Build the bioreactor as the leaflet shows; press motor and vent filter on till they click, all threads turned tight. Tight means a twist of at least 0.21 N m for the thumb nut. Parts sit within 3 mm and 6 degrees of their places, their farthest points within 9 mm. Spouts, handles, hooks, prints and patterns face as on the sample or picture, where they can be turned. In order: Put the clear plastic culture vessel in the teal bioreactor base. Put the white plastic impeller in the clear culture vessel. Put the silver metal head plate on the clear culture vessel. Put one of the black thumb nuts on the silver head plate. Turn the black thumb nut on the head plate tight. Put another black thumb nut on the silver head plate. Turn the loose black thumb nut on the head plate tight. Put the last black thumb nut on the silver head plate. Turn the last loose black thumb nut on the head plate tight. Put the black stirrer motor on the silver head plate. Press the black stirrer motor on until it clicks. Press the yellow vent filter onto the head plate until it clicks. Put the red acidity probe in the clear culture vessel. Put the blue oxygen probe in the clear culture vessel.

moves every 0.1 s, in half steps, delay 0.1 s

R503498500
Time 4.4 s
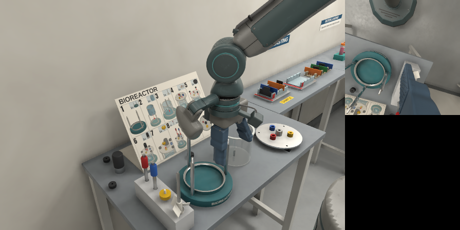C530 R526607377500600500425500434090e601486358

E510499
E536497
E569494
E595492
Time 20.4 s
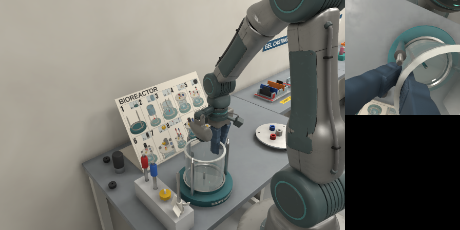C530 R533645437500600500428500431004e562512377

R500498497
R500500497501500499522
hold
hold
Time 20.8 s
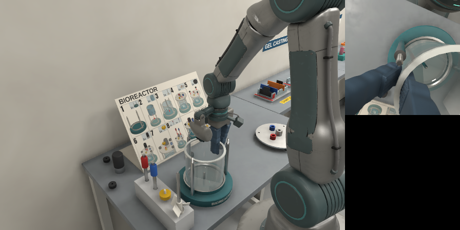C530 R533645437500600501428501431004e561511377

R501500499
hold
hold
hold
R498492496
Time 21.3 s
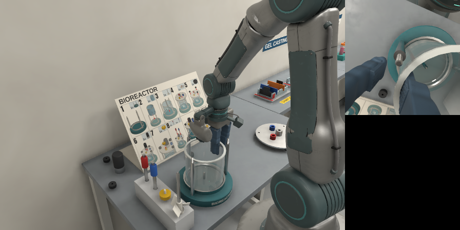C530 R533645437500600501428501431028e561512377

R497480494
R497454494
R498434496500500500497
R500436497
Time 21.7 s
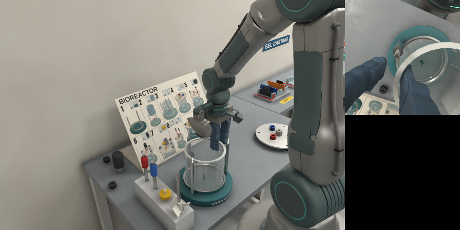C530 R532637436500600501428501431028e564510371

R497446494
R488456483
R478460468
R463454449500502500500
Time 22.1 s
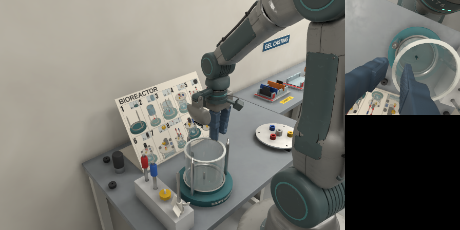C530 R530627433500600501428501431025e568509363

R452448432
R445448421499502501500
R443456417499502501500
R443468414
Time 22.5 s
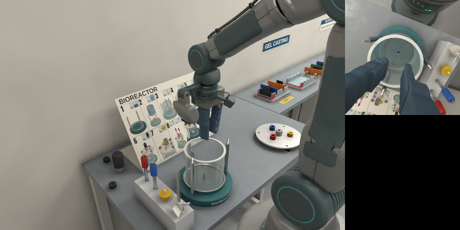C530 R518616417500600502426501432025e574508353

R441482410
R444494408
R446504405
R451506406
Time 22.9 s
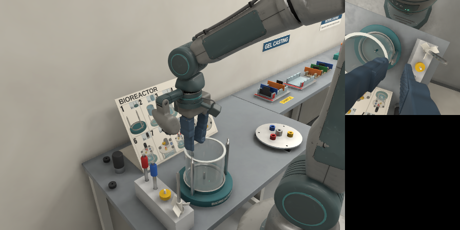C530 R506614397501600502426502432025e578509351

R454504411
R465502432
R478500456
R491500478
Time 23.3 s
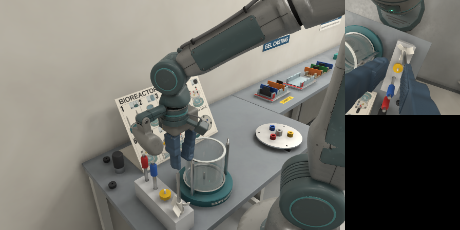C530 R498615383500600501426501432025e578509353

hold
R501498499
hold
hold
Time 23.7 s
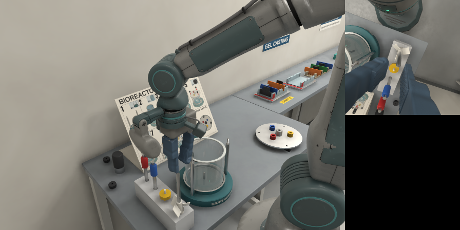C530 R498615382500600501426500432025e578509353

hold
R504498498
R506498500
hold
hold
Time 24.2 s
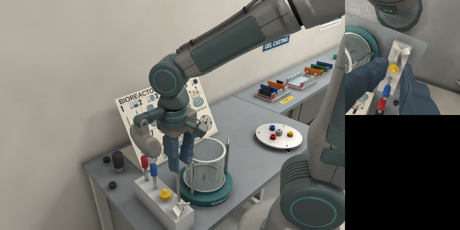C530 R498615382500600501426500432025e578509353

hold
R500512497
R500526497
R503540497
R503546497
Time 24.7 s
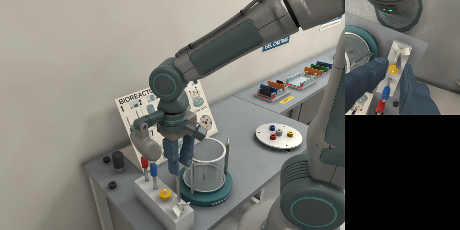C530 R498619382500600501427500432025e575508354

R503544500
R503536500
R504526501
R506516503
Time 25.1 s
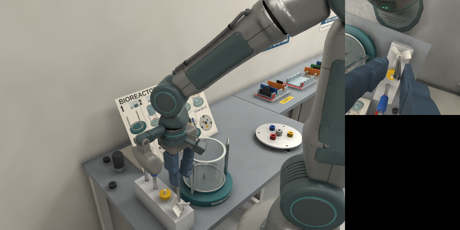C530 R498629382500600500427500432025e570508356

R506506503
hold
hold
R501498499500502500475
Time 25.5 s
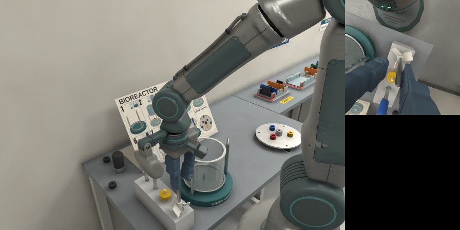C530 R499630382500600501426500432025e570508356

hold
hold
hold
hold
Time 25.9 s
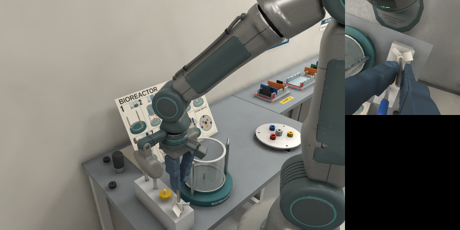C530 R498630382500600500426500433008e569508356

hold
R503496500
R503488500
R501476499
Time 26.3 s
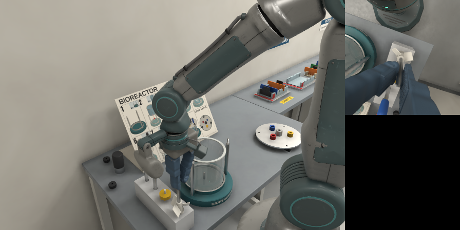C530 R499630382500600500426500433007e570508356

R501458499
R501446499
R503452500
R503468500
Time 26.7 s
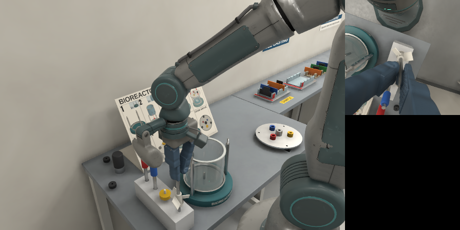C530 R499620382500600501426500433007e576508353

R501484499
R501494499
hold
hold
R509484505500496500500
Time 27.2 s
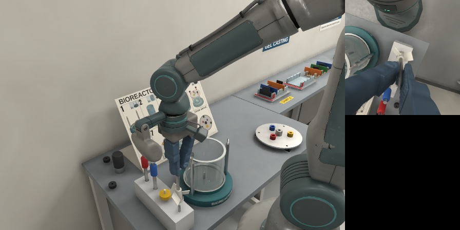C530 R498618382500600500426500433007e577509353

R516470515500494500500
R528448529500492500500
R538430541500490500500
R542422555500490500500
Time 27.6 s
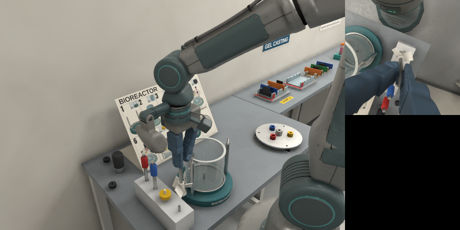C530 R503610387500600500429500429007e583509349

R542428566501492499500
R543442578501490499500
R544458587501486499500
R545476594502482499500
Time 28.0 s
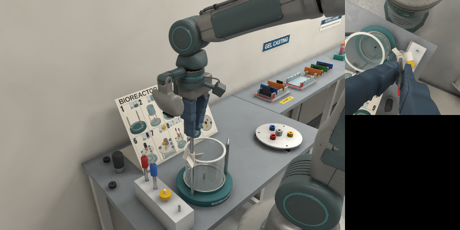C530 R511596402499600499435499424007e584510345

R542492595503478497500
R539504586503470498500
R535512571503464498500
R522512543503466498500
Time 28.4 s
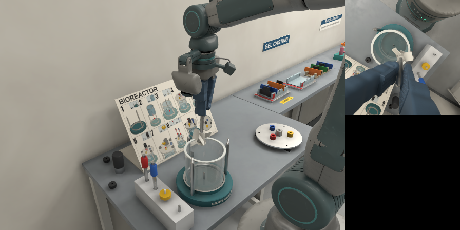C530 R520595421499600499451499413007e576509349

R509508518502472499500
R504504505502484499500
R503502501500494500500
R502500499500498500500
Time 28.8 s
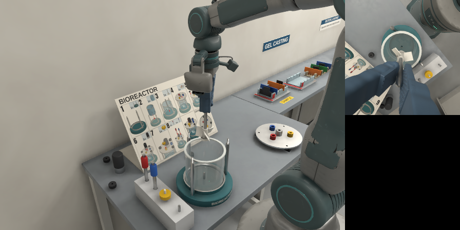C530 R522597425500600500466500406007e575509351

hold
hold
hold
hold
R499506496
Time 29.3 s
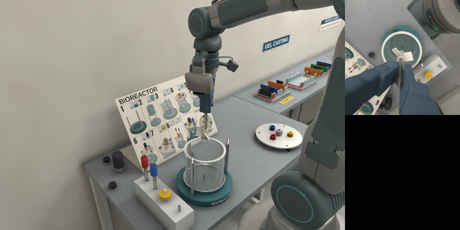C530 R522598425500600500467500406007e575509351

R499518496
R499536498
R501552497
R501568497
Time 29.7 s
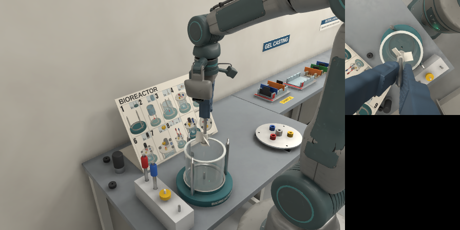C530 R522605425500600500467500406007e574508353

R501576497
R501580497
R501576497
R501562497
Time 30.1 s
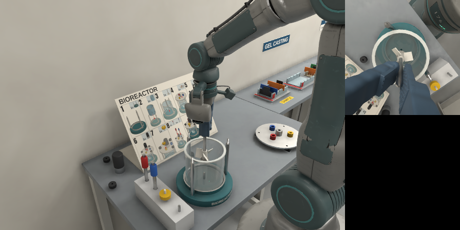C530 R522621425500600500467500406007e570508358

R501546497
R502530499
R502520499
R501516497
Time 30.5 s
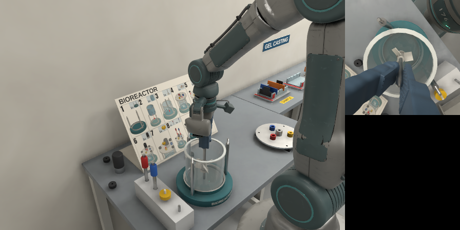C530 R522631425500600500467500406007e566509364

R501516497
R501518497
R502518499
R501520497
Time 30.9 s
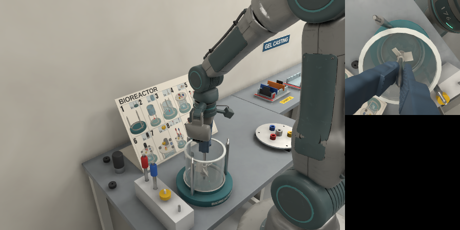C530 R522635425500600500467500406007e564509366

R499520498
R499518498
R502516499
hold
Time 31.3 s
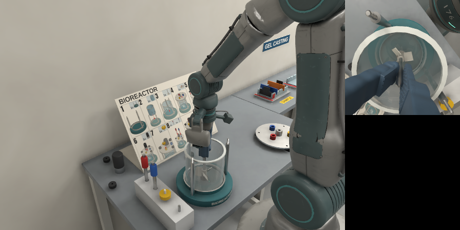C530 R522640425500600500467500406007e562510369

R501502497
hold
hold
R501502497500500500514
hold
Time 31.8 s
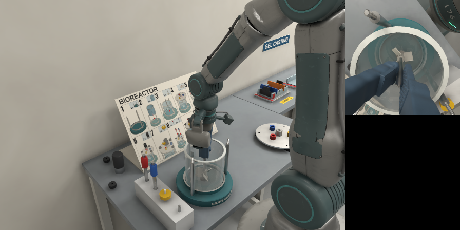C530 R522640425500600500467500406007e562510369

hold
hold
hold
hold
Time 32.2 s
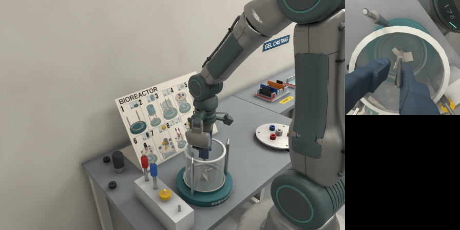C530 R522641425500600500467500406022e562510369

hold
R501490496
R498480494
R498454494
R501430497500500500513
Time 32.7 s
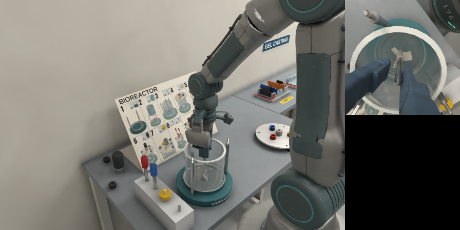C530 R521638424500600500467500406022e564509366

R506420500
R513426506
R534432524
R559440541
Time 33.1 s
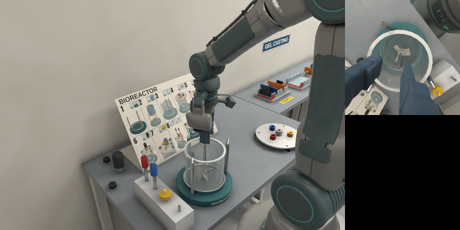C530 R522623425500600501467501406035e569509359

R578456553500498500500
R586476559
R587496561
R587512563
